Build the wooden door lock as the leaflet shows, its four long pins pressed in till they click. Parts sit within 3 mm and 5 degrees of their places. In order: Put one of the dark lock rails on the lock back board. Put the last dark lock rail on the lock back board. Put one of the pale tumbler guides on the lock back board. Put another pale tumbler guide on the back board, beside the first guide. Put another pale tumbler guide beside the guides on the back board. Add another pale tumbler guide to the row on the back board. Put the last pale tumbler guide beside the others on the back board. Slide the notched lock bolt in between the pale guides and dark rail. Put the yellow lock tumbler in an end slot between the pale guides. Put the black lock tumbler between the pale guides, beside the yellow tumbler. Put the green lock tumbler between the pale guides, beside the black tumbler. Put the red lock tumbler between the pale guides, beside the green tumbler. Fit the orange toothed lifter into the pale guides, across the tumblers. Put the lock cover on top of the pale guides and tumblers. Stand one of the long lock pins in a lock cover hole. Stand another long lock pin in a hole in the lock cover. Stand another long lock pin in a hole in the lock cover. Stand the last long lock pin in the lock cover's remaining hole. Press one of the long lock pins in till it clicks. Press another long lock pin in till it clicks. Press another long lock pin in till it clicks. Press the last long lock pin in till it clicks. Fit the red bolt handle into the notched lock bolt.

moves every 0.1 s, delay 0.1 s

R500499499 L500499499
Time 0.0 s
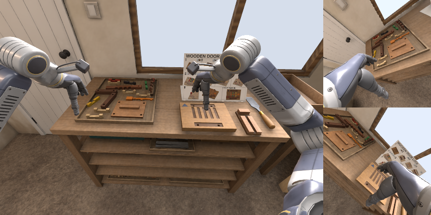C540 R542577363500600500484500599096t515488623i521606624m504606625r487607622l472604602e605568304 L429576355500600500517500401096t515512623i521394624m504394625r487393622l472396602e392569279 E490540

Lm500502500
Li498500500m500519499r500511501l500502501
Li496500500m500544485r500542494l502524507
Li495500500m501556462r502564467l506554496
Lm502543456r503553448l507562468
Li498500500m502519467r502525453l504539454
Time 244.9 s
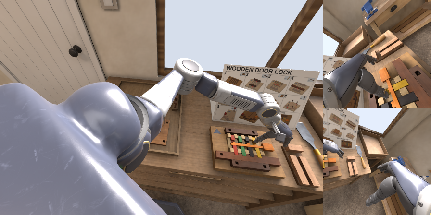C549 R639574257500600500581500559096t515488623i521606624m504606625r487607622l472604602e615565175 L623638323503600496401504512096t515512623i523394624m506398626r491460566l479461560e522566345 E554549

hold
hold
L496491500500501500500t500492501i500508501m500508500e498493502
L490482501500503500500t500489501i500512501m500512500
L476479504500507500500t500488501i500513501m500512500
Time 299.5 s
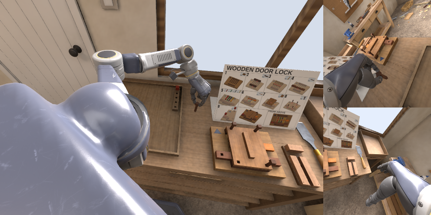C549 R639574257500600500581500559096t515488623i521606624m504606625r487607622l472604602e615565175 L549621363504600497429505570004t515467624i516440626m507456563r490459556l478459551e462563354 E554549

L530499445500529500500e546501507
L530499445500527500500e549501504
L530499445500526500500e551504500
L529500445500525500500e555504496
L529500445499523500500e555501492
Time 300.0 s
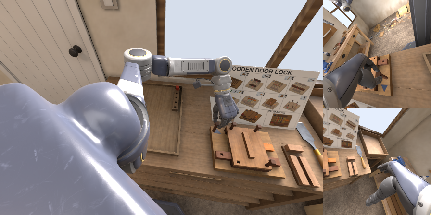C549 R639574257500600500581500559096t515488623i521606624m504606625r487607622l472604602e615565175 L565621333501600496475504597005t515467624i516440626m507455563r490458556l478458551e486563357 E554549

L528499448499519500500e554501488
L525499452500515500500e546499486
L520500461500511500500
L514500472500507500500
L508502484500504499500
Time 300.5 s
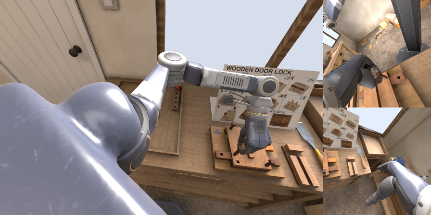C549 R639574257500600500581500559096t515488623i521606624m504606625r487607622l472604602e615565175 L580621307498600495508505600005t515467624i516440626m507455563r490458556l478458551e512563351 E554549

L502505494
L499505499
L498503500
hold
L499500500
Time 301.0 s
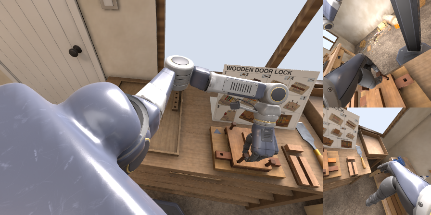C549 R639574257500600500581500559096t515488623i521606624m504606625r487607622l472604602e615565175 L582623302499600495512505599005t515467624i516440626m507455563r490458556l478458551e516565348 E554549

hold
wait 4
L498500501
hold
hold
hold
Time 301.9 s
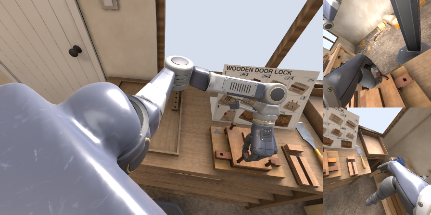C549 R639574257500600500581500559096t515488623i521606624m504606625r487607622l472604602e615565175 L582624303499600495512505599005t515467624i516440626m507455563r490458556l478458551e516565349 E554549

hold
hold
L498499500
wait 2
L499502499501499500500
L498504499501497499500
L498506500
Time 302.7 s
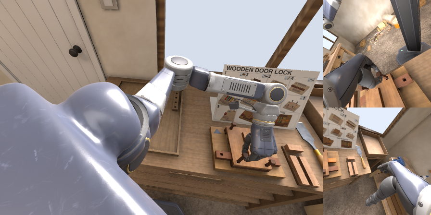C549 R639574257500600500581500559096t515488623i521606624m504606625r487607622l472604602e615565175 L582624303499600496511504599005t515467624i516440626m507455563r490458556l478458551e516565349 E554549

L499507500e502501499
L499508499
L499507499
L499507499
L499506500
